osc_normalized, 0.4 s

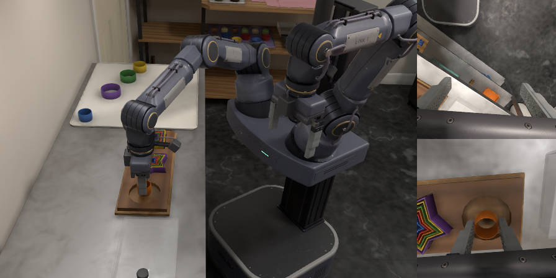R 620 65 52, 0 0 -100, 52 85 0, 37. L 372 328 291, 0 0 -100, 0 100 0, 110. Base. Camera 953 841 833, -46 -66 -60, -84 54 4

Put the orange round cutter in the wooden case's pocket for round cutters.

[0.000, 0.000, -0.070, 0.000, 0.000, 0.000, 0.43, 0.000, 0.000, 0.000, 0.000, 0.000, 0.000, -1.00, 0.000, 0.000, 0.000]
